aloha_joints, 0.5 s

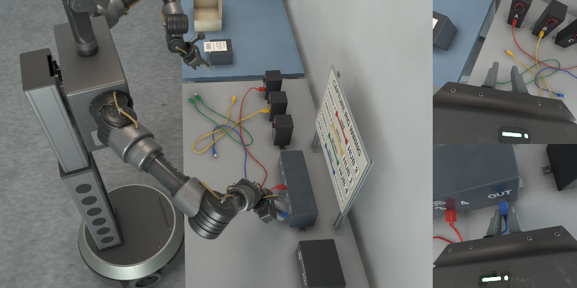R joints 71 65 -112 101 -19 -42 -57, 547 -487 822, 61 -18 -77, -29 -96 0, 15. L joints 98 34 -114 133 -70 -47 -2, 511 207 977, 63 -9 -77, -14 -99 0, 28. Torso joints 775. Base. Camera 68 -1086 2139, 22 59 -78, 94 -35 0
[1.717, 0.585, -1.997, 2.329, -1.216, -0.827, -0.027, 0.25, 1.244, 1.133, -1.958, 1.768, -0.333, -0.730, -0.996, 0.13, 0.775, 0.000, 0.000, 0.000]

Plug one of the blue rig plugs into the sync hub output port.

[1.713, 0.586, -1.994, 2.319, -1.210, -0.823, -0.039, 0.25, 1.240, 1.111, -1.952, 1.717, -0.323, -0.703, -1.005, 0.00, 0.775, 0.000, 0.000, 0.000]
